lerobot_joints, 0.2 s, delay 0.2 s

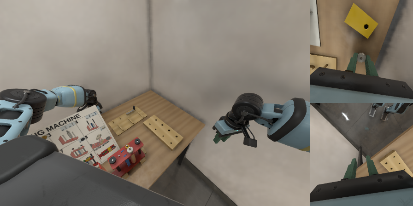R joints 101 40 -91 105 -94 87 -146, 464 -179 181, 1 1 -100, -51 86 1, 28. L joints 99 55 -122 52 -68 59 141, 497 582 28, -1 0 -100, 51 86 0, 24. Torso joints 485. Base. Camera 136 27 616, 72 24 -65, 31 -95 0
{"right_j1.pos": 101.1, "right_j2.pos": 40.4, "right_j3.pos": -91.0, "right_j4.pos": 104.7, "right_j5.pos": -94.0, "right_j6.pos": 86.7, "right_j7.pos": -146.1, "right_grip.pos": 26, "left_j1.pos": 98.5, "left_j2.pos": 55.4, "left_j3.pos": -122.0, "left_j4.pos": 51.5, "left_j5.pos": -67.8, "left_j6.pos": 59.4, "left_j7.pos": 140.6, "left_grip.pos": 22, "t1.pos": 484.6, "forward.pos": 0.0, "left.pos": 0.0, "turn_left.pos": 0.0}

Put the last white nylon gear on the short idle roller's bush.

{"right_j1.pos": 101.1, "right_j2.pos": 40.3, "right_j3.pos": -91.0, "right_j4.pos": 104.7, "right_j5.pos": -94.0, "right_j6.pos": 86.7, "right_j7.pos": -146.1, "right_grip.pos": 26, "left_j1.pos": 104.6, "left_j2.pos": 54.5, "left_j3.pos": -120.7, "left_j4.pos": 61.7, "left_j5.pos": -74.2, "left_j6.pos": 62.9, "left_j7.pos": 122.8, "left_grip.pos": 12, "t1.pos": 484.6, "forward.pos": 0.0, "left.pos": 0.0, "turn_left.pos": 0.0}
